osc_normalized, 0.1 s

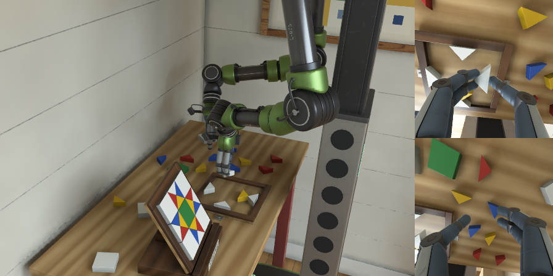R 345 -71 92, -1 0 -100, 31 -95 0, 46, tips 0 -32 145, 12 31 147, -12 31 147. L 234 68 74, 0 1 -100, 4 -100 -1, 15, tips 0 16 145, 12 -16 146, -12 -16 146. Base. Camera -176 1320 846, 32 -84 -45, -93 -37 3

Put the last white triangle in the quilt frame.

[0.000, 0.000, 0.000, 0.000, 0.000, 0.000, 0.27, 0.000, 0.000, 0.000, 0.000, 0.000, 0.000, 0.000, 0.000, 0.000, -0.051, -0.032, -0.024, 0.002, -0.001, -0.013, 0.99, 0.000, 0.000, 0.000, 0.000, 0.000, 0.000, 0.000, 0.000, 0.000, 0.000, 0.000, 0.000]
